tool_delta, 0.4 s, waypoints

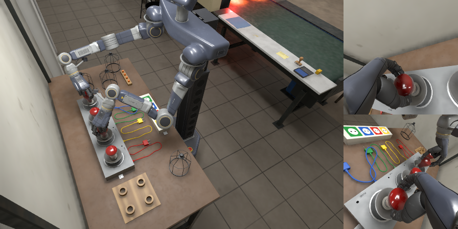R -460 971 912, 0 100 1, 73 1 -68, 53, tips 14 12 125, 24 80 126, 7 81 126, -10 40 66, -21 39 60. L -321 971 657, 0 100 0, 55 0 83, 54, tips 16 -11 125, 24 -79 126, 6 -80 125, -10 -40 66, -21 -39 59. Base. Camera 1117, 5 78 62, 100 -6 0

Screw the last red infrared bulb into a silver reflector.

R501500500500500591483t502518498i498491499m499490498r500500497l501500497 L499502500500500591483t500481498i499507499m500508498r500500496l501499496 B500500500
